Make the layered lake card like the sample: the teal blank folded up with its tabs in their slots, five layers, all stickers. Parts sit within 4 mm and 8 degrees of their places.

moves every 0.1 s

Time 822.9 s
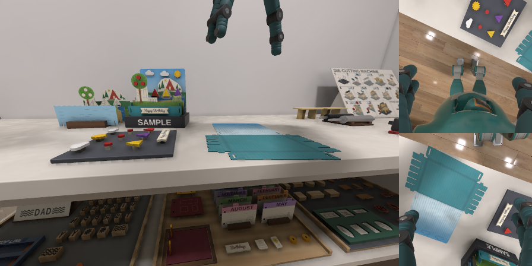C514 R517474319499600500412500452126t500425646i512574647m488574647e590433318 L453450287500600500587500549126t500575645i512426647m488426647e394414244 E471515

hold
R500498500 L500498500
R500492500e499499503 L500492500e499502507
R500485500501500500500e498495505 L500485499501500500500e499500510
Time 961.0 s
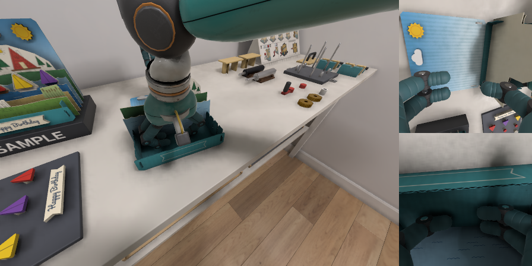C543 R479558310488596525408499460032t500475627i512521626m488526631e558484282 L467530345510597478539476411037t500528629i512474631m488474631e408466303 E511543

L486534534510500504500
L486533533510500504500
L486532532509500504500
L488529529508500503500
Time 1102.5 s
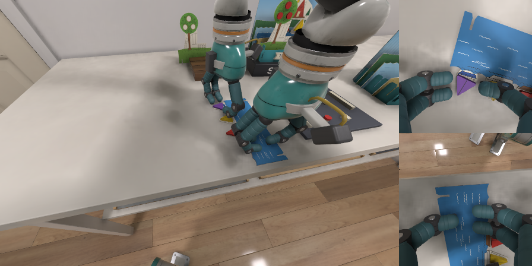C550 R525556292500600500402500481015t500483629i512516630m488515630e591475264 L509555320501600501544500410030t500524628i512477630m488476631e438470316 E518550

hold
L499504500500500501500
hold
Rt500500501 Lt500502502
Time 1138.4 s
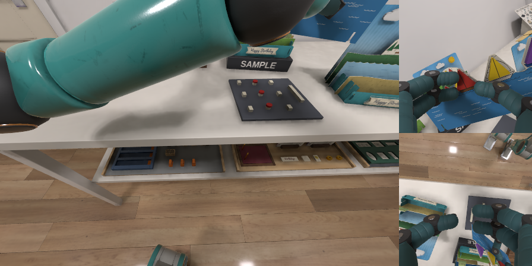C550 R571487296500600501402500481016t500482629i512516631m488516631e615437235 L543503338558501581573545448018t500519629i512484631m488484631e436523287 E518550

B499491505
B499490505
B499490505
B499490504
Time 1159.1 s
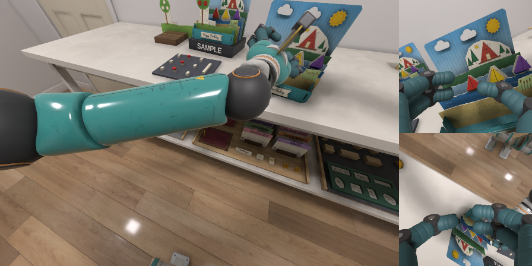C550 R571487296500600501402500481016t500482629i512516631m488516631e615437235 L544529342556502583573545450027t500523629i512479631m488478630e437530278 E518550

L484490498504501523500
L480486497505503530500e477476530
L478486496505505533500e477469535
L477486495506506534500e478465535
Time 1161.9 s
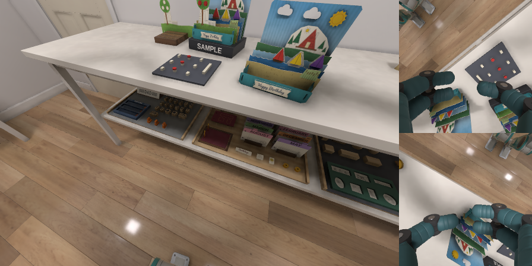C550 R571487296500600501402500481016t500482629i512516631m488516631e615437235 L473490330506600507463496593027t500523629i512479631m488478630e397440305 E518550

L482490498493525508500
L489495499495515505500
hold
L500500500500501500500
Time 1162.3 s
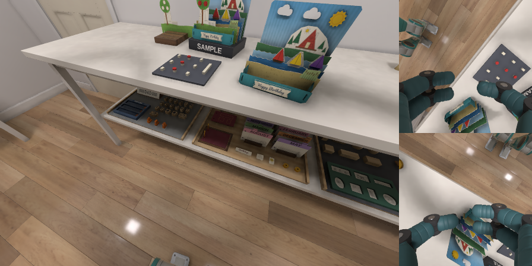C550 R571487296500600501402500481016t500482629i512516631m488516631e615437235 L469488330501600500481500598027t500523629i512479631m488478630e397439305 E518550

hold
hold
Li500499500
Lt500506506i500494506m500494506
Lt500520515i500478515m500478515
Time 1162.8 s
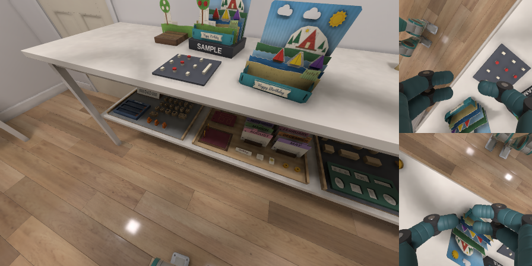C550 R571487296500600501402500481016t500482629i512516631m488516631e615437235 L469488330501600500481500598034t500526633i512475634m488475634e397439305 E518550

Lt500540517i500460516m500460516
Lt500543510i500456509m500456509
hold
Lt500515497i500485498m500485498
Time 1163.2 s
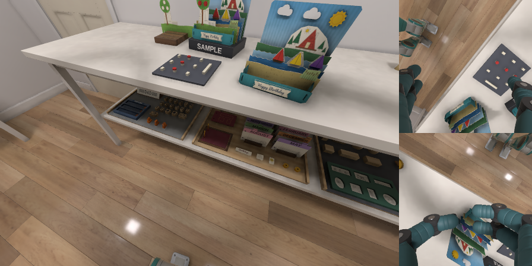C550 R571487296500600501402500481016t500482629i512516631m488516631e615437235 L469488330501600500481500598126t500571647i512429647m488428647e397439305 E518550

Lt500506498
hold
hold
B501502499
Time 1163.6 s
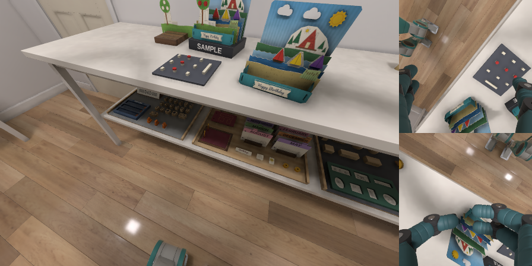C550 R571487296500600501402500481016t500482629i512516631m488516631e615437235 L469488330501600500481500598126t500575645i512427647m488426646e397439305 E518550

B504505497
B507509495
B509513493
B511516491
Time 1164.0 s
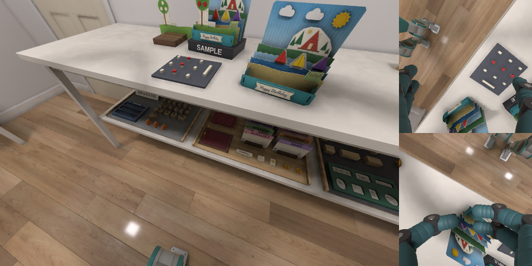C550 R571487296500600501402500481016t500482629i512516631m488516631e616437235 L469488330501600500481500598126t500576645i512427647m488426646e398439304 E518550

B514519489
B516523488
B518526486
B520528484
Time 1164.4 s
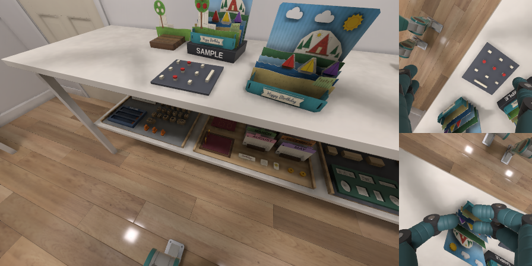C550 R571487296500600501402500481016t500482629i512516631m488516631e616437234 L469488330501600500481500598126t500576645i512427647m488426646e398439303 E518550

B522530483
B524532482
B525534481
B526535480
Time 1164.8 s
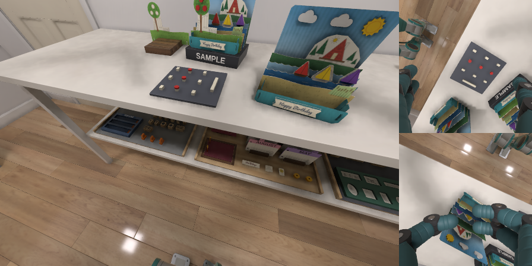C550 R571487296500600501402500481016t500482629i512516631m488516631e616437234 L469488330501600500481500598126t500576645i512427647m488426646e398439303 E518550

B527537479
B527538479
B527538479
B527537479
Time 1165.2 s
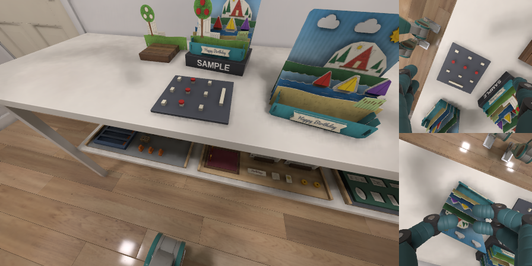C550 R571487296500600501402500481016t500482629i512516631m488516631e617437234 L469488330501600500481500598126t500576645i512427647m488426646e398439302 E518550

L501500500 B527537479
B527537480
B526536480
B525534480
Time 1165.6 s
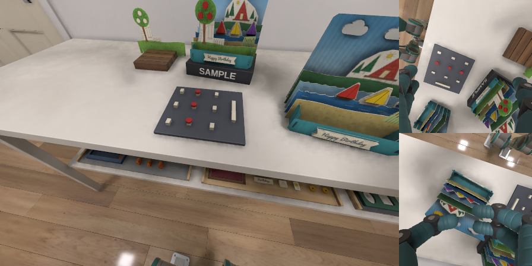C550 R571487296500600501402500481016t500482629i512516631m488516631e617437234 L469488330501600500481500598126t500576645i512427647m488426646e398439303 E518550

B524532482
B522530483
B520528484
B519526485
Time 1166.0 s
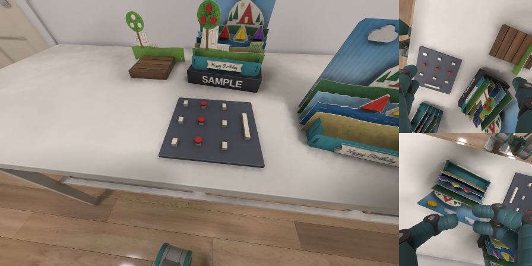C550 R571487296500600501402500481016t500482629i512516631m488516631e616437234 L469488330501600500481500598126t500576645i512427647m488426646e398439303 E518550

B517523487
B514520489
B511517491
B509513493
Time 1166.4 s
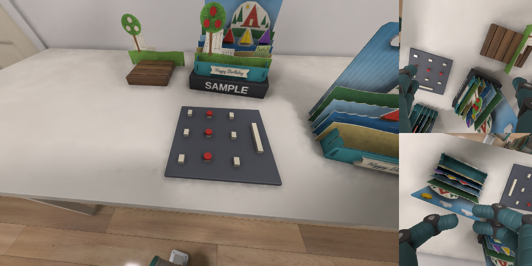C550 R571487296500600501402500481016t500482629i512516631m488516631e616437235 L469488330501600500481500598126t500576645i512427647m488426646e398439304 E518550

B507509495
B504506497
hold
hold
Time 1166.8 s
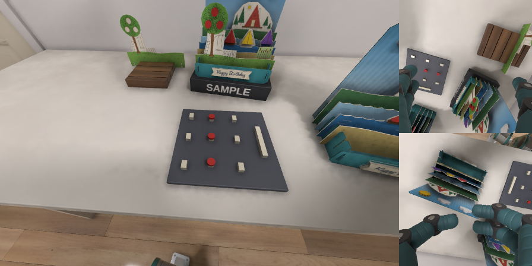C550 R571487296500600501402500481016t500482629i512516631m488516631e615437235 L469488330501600500481500598126t500576645i512427647m488426646e398439305 E518550

hold
hold
hold
hold
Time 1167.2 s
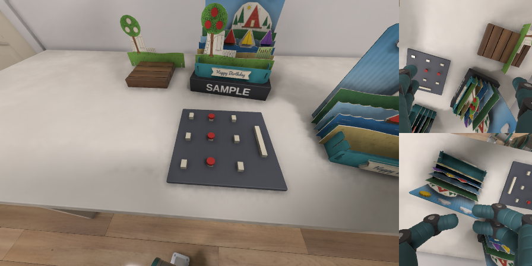C550 R571487296500600501402500481016t500482629i512516631m488516631e615437235 L469488330501600500481500598126t500576645i512427647m488426646e397439305 E518550

hold
hold
L493507515501503500500t500491500i500509500m500509500
L485514531501505500500t500487500i500512500m500513500
L480518540501506500500t500488500i500511500m500512500
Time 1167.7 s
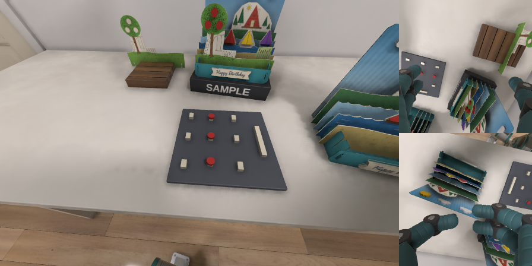C550 R571487296500600501402500481016t500482629i512516631m488516631e615437235 L466491336501600501485499599116t500568646i512435647m488434647e397441305 E518550

L479519544502507500500t500491500i500511500m500511500
L478520545502508501500t500494500i500511500m500512500
L479520544502508501500t500494500i500511500m500512500
L479520544502507500500t500494500i500511500m500512500
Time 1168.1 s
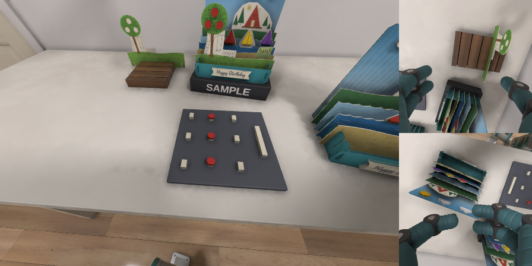C550 R571487296500600501402500481016t500482629i512516631m488516631e615437235 L457499355500600502496498600093t500558646i512448647m488449647e397447307 E518550

L479519544502507500500t500493500i500511500m500512500e509508506
L482517538502506501500t500492500i500511500m500512500
L486513530502505501500t500492500i500511500m500512500
L492507517502503500500t500491500i500512500m500512500
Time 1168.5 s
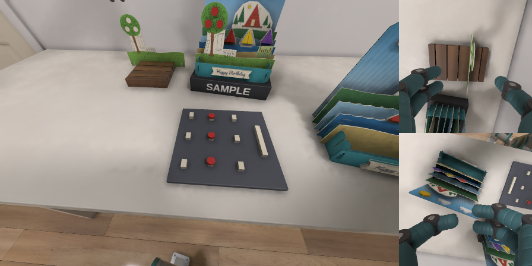C550 R571487296500600501402500481016t500482629i512516631m488516631e615437235 L449507372500600504505496600070t500549646i512461647m488463647e402450310 E518550

Lt500491500i500512500m500512500
Lt500491500i500512500m500512500
Lt500489500i500512500m500510500
Lt500488500i500506500m500505500
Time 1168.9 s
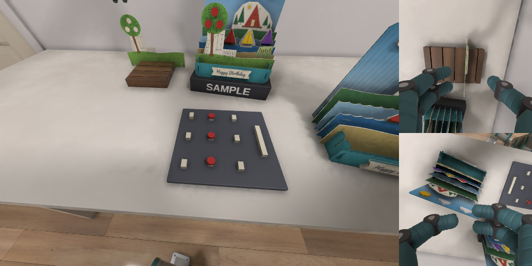C550 R571487296500600501402500481016t500482629i512516631m488516631e615437235 L448507373500600505506495600045t500538646i512475647m488476647e402451310 E518550

Lt500488500i500505500m500504500
Lt500487500
L500500500t500499499i500503499m500503499
Lt500500499
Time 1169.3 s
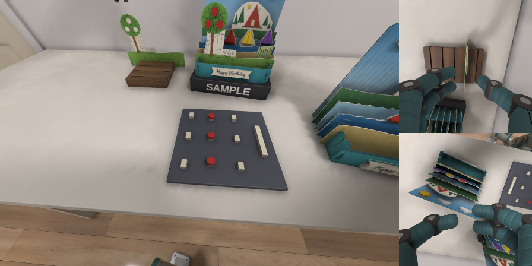C550 R571487296500600501402500481016t500482629i512516631m488516631e615437235 L448507373500600505506495600028t500524646i512479647m488480647e402451310 E518550

L500502500t500497500i500501500m500500499
L498510501m500499500
L496518501m500499501
L496523501t500498500
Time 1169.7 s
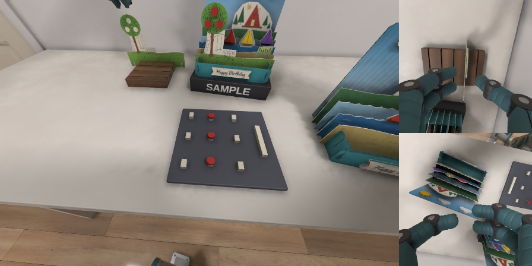C550 R571487296500600501402500481016t500482629i512516631m488516631e615437235 L447511374500600505506495600025t500522646i512480647m488480646e401453310 E518550

L498522502500501500500
L499519501
L500513501
L500507500
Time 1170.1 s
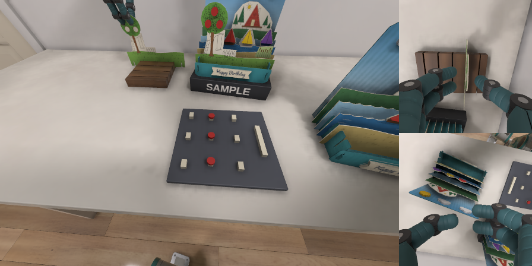C550 R571487296500600501402500481016t500482629i512516631m488516631e615437235 L446519374500600505507495600024t500521646i512480647m488480647e402456310 E518550

hold
hold
Lt500495500i500505500m500505500
Lt500494500
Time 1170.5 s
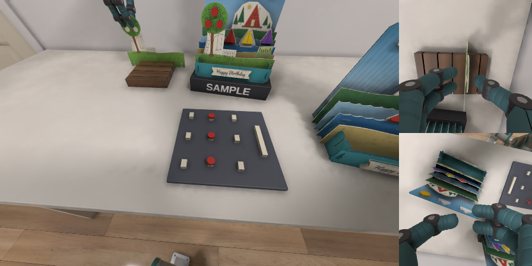C550 R571487296500600501402500481016t500482629i512516631m488516631e615437235 L446520374500600505507495600020t500519646i512482647m488482647e401457310 E518550

Lt500494500i500505500m500506500
Lt500494500i500506500m500506500
Lt500494500i500505500m500506500
Lt500494500i500506500m500506500
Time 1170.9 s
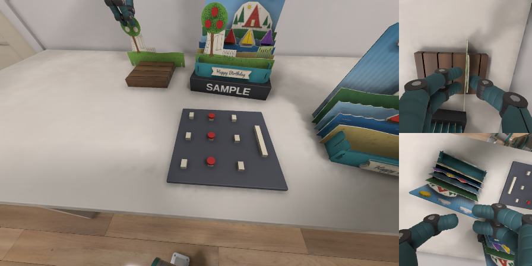C550 R571487296500600501402500481016t500482629i512516631m488516631e615437235 L446520374500600505507495600006t500512646i512488647m488489647e402457310 E518550

Lt500494500i500506500m500506500
Lt500494500i500506500m500506500
Lt500498499i500502499m500502499
L500497500t500494496i500505497m500505497
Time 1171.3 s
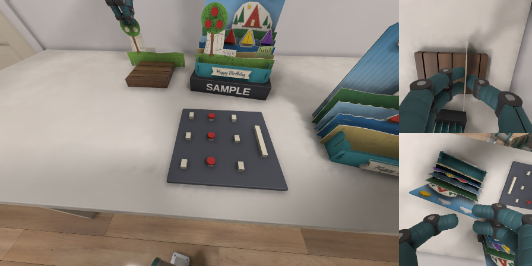C550 R571487296500600501402500481016t500482629i512516631m488516631e615437235 L446520374500600505507495600000t500508646i512492647m488492647e402457310 E518550

L500494500t500488493i500509495m500509495
L500489500t500485492i500511495m500511495
L500485500t500486493
L500479500
